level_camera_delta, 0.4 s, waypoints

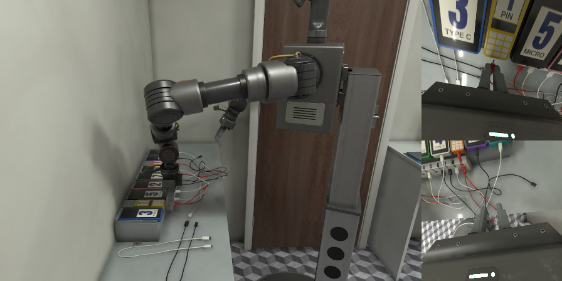R 33 518 1466, -50 86 -6, -12 0 99, 22. L -153 607 981, 0 100 0, -2 0 100, 8. Base. Camera 1502, 0 34 94, 100 0 0

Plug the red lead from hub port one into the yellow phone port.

R500500500 L493500500500500500492 B500500500
